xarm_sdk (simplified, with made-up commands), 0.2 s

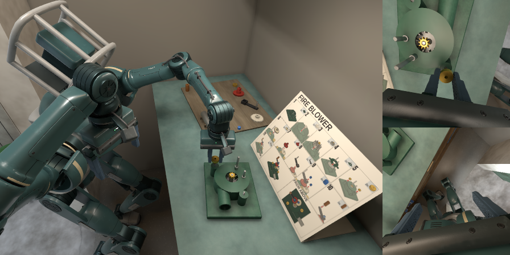R 277 -221 303, -1 0 -100, -35 -94 0, 110. L 507 -11 106, 0 1 -100, -99 -16 0, 27. Base. Camera 517 -555 733, -13 73 -67, 98 18 1
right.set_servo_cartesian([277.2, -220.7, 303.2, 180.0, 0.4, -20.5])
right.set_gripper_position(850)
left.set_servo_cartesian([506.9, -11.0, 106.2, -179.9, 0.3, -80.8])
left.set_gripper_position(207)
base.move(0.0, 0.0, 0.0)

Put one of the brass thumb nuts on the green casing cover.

right.set_servo_cartesian([277.1, -220.7, 303.2, 179.9, 0.4, -20.5])
left.set_servo_cartesian([508.5, -12.5, 103.2, -179.9, 0.3, -80.8])
left.set_gripper_position(0)
base.move(0.1, -0.1, 0.0)
